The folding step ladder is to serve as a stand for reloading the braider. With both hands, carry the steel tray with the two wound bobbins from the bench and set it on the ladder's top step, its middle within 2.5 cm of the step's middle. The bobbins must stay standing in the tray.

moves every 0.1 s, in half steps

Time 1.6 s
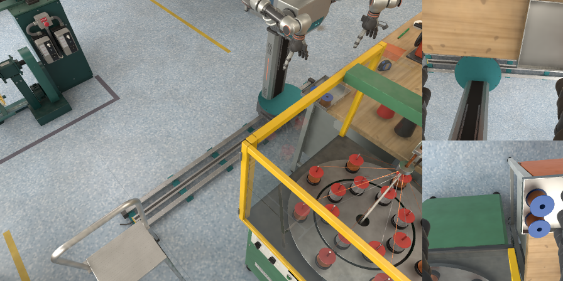C552 R602777603500600500578500563126t500425645i523574647m500574647r477574647e547716665 L706774639500600500422500437126t500576645i523426647m500426647r477426647e733732717

hold
B500497495
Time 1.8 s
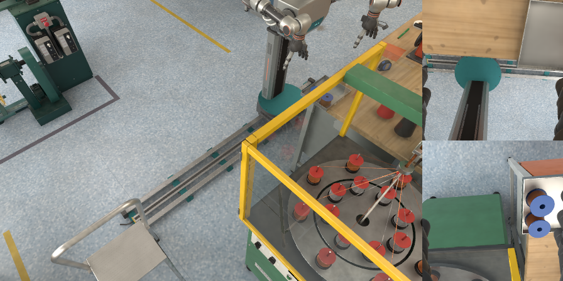C552 R602777603500600500578500563126t500425645i523574647m500574647r477574647e547716665 L706774639500600500422500437126t500576645i523426647m500426647r477426647e733732717

B500491481
B500482463
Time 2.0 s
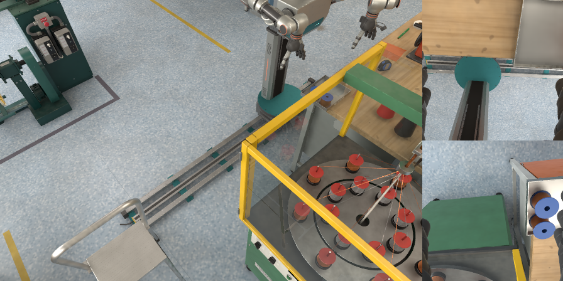C552 R595776603500600500580501560126t500425645i523574647m500574647r477574647e543716666 L701774636499600500420499440126t500576645i523426647m500426647r477426647e731732714

B501474449
B502469440
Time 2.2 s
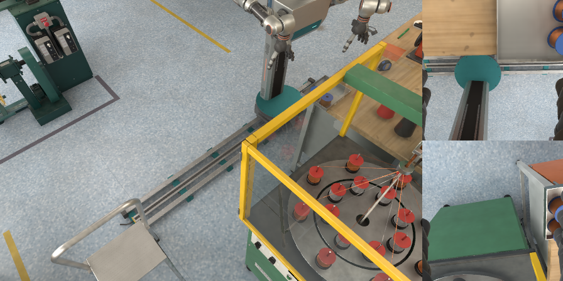C552 R577777603500600500585500553126t500425645i523574647m500574647r477574647e533716670 L685774627500600500415500447126t500576645i523426647m500426647r477426647e723732703

B503469437
B504472442
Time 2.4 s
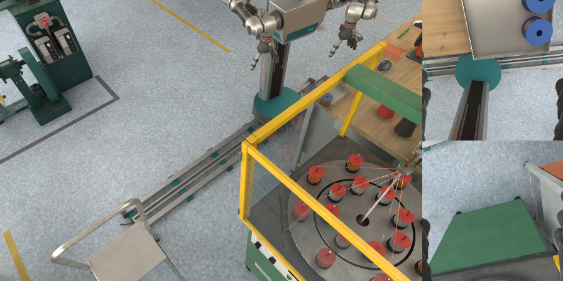C552 R556778604501600500590499545126t500425645i523574647m500574647r477574647e519716676 L666775617500600500410501456126t500576645i523426647m500426647r477426647e712732690

B504478453
B503485468
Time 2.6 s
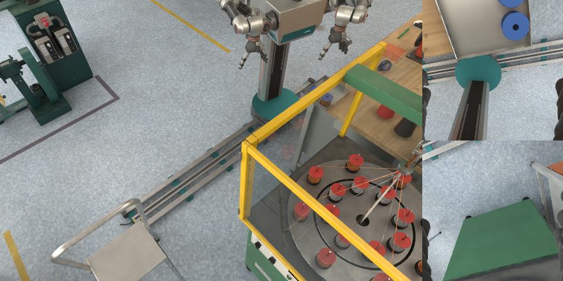C552 R543777606501600500592499539126t500425645i523574647m500574647r477574647e509716681 L653774612501600500408501461126t500576645i523426647m500426647r477426647e702732681

B502494485
hold
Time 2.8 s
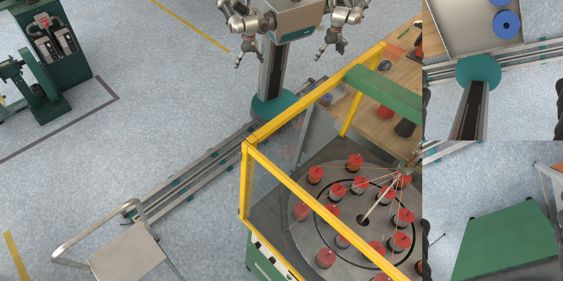C552 R540777607501600500593499537126t500425645i523574647m500574647r477574647e506716683 L650774611501600500407501463126t500576645i523426647m500426647r477426647e699732677

hold
hold
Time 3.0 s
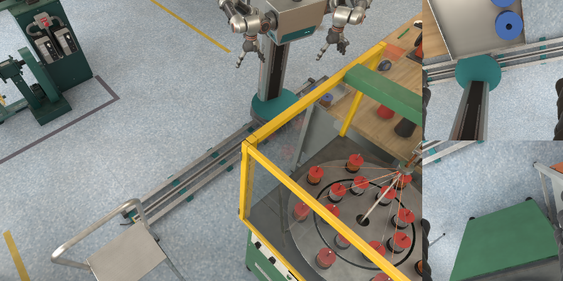C552 R542777607500600500593500537126t500425645i523574647m500574647r477574647e506716683 L652774612500600500407500463126t500576645i523426647m500426647r477426647e700732678

hold
hold
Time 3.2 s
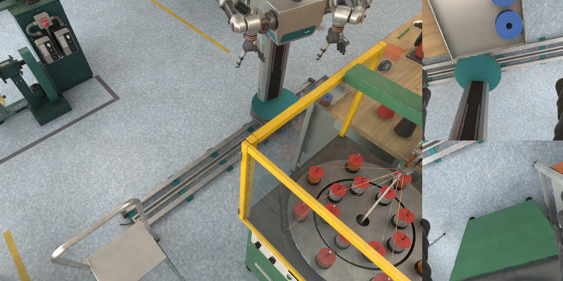C552 R541777607500600500593500537126t500425645i523574647m500574647r477574647e507716683 L652774612500600500407500463126t500576645i523426647m500426647r477426647e700732678

hold
hold
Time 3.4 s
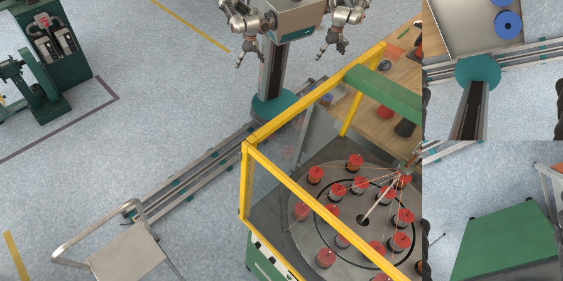C552 R541777607500600500593500537126t500425645i523574647m500574647r477574647e507716683 L651774611500600500407500463126t500576645i523426647m500426647r477426647e700732678

hold
hold
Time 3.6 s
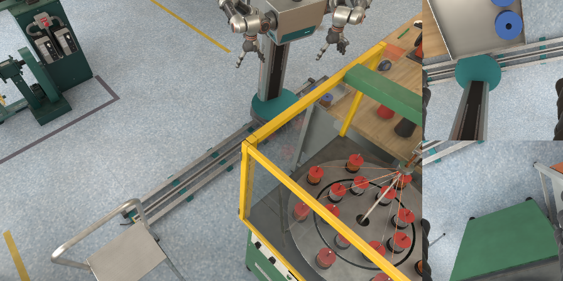C552 R541777607500600500593500537126t500425645i523574647m500574647r477574647e507716683 L652774612500600500407500463126t500576645i523426647m500426647r477426647e700732678

hold
R497502499
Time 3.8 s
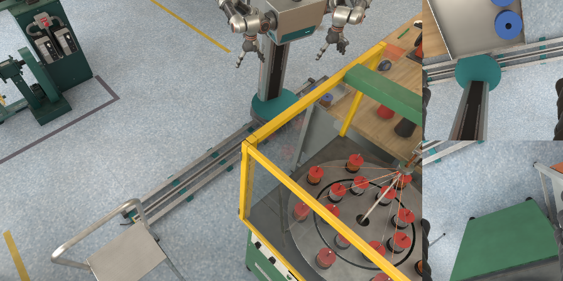C552 R541777607500600500593500537126t500425645i523574647m500574647r477574647e507716683 L652774611500600500407500463126t500576645i523426647m500426647r477426647e700732678

R494502502499500498500
R491502503499502496500
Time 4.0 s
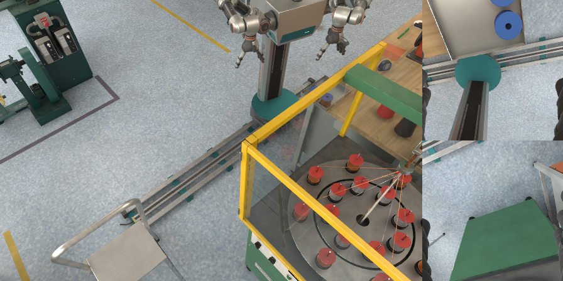C552 R540777607501600500593499537126t500425645i523574647m500574647r477574647e506716683 L652774611500600500407500463126t500576645i523426647m500426647r477426647e700732678

R483504506499504496500
R477508508498504494500e471524513
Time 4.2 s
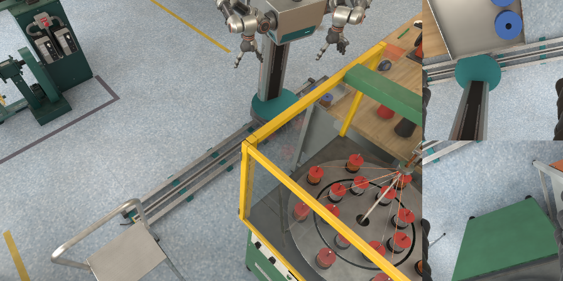C552 R538778608503600499593498536126t500425645i523574647m500574647r477574647e504718685 L652774612500600500407500463126t500576645i523426647m500426647r477426647e700732678

R474512510497504492500e461536516
R472516510497504492500e459540517
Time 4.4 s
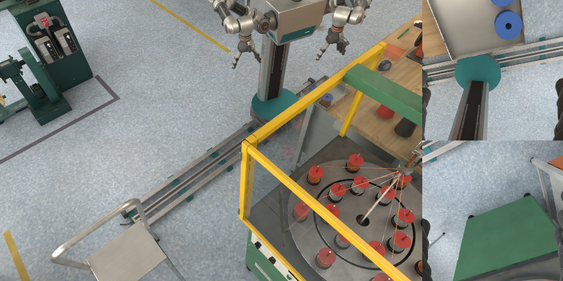C552 R535779609506600498594495534126t500425645i523574647m500574647r477574647e500722686 L652774611500600500407500463126t500576645i523426647m500426647r477426647e700732678

R473518512497504491500e457546518
R474524511496504489500e455554516
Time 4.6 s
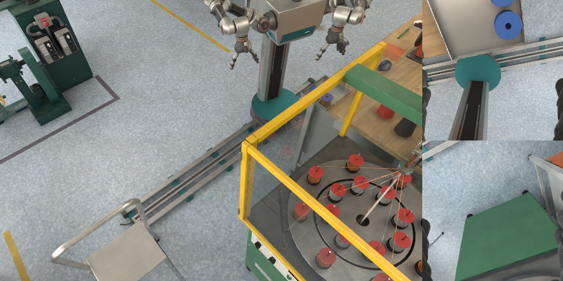C552 R533781610510599496594492533126t500425645i523574647m500574647r477574647e495726689 L652774611500600500407500463126t500576645i523426647m500426647r477426647e700732678

R480530509496502489500e454562515
R486534507497500486500e456570508
